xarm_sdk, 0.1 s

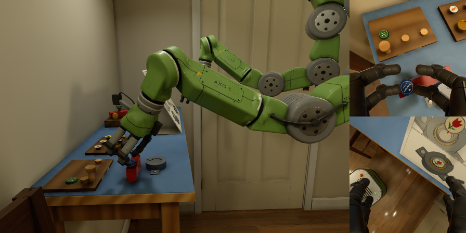R 548 -202 119, 19 23 -95, 80 -60 2, 126, tips 18 -74 147, 18 74 147, -18 74 147, -18 -74 147. L 635 295 65, 53 -5 -85, -9 -100 1, 21, tips 18 19 129, 18 -18 129, -18 -18 129, -18 18 129. Base. Camera 350 776 288, 28 -93 -23, -96 -28 -3
right.set_servo_cartesian([548.0, -202.0, 119.1, 178.8, -17.4, 53.7])
right.set_gripper_position(850)
right.move_thumb(18.4, -73.9, 146.7)
right.move_index(18.4, 73.7, 146.7)
right.move_middle(-18.4, 73.7, 146.7)
right.move_ring(-18.4, -73.7, 146.7)
left.set_servo_cartesian([635.0, 294.7, 65.5, 179.6, -32.0, -5.1])
left.set_gripper_position(144)
left.move_thumb(18.4, 19.1, 129.4)
left.move_index(18.4, -18.2, 128.8)
left.move_middle(-18.4, -18.5, 128.7)
left.move_ring(-18.4, 18.5, 128.8)
base.move(0.0, 0.0, 0.0)

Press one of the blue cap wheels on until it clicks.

right.set_servo_cartesian([547.8, -201.9, 119.1, 178.7, -17.4, 53.8])
right.move_index(18.4, 73.6, 146.7)
right.move_ring(-18.4, -73.6, 146.7)
left.set_servo_cartesian([632.3, 295.8, 67.6, 179.8, -31.3, -1.8])
left.set_gripper_position(121)
left.move_thumb(18.4, 18.1, 130.4)
left.move_index(18.4, -15.3, 130.8)
left.move_middle(-18.4, -15.5, 130.7)
left.move_ring(-18.4, 15.5, 130.8)
base.move(0.1, 0.1, 0.0)
